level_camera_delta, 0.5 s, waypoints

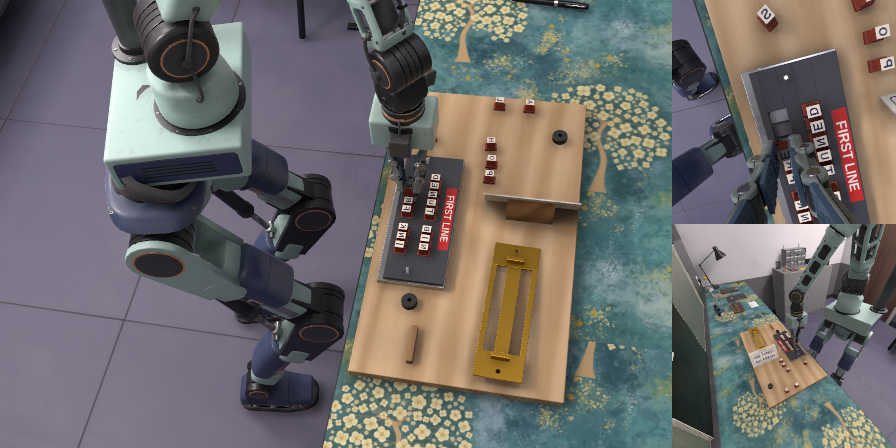R -12 1192 842, 0 100 0, 98 0 -20, 13. Camera 1270, -9 84 54, 99 11 0

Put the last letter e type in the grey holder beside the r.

R501513498500501500496
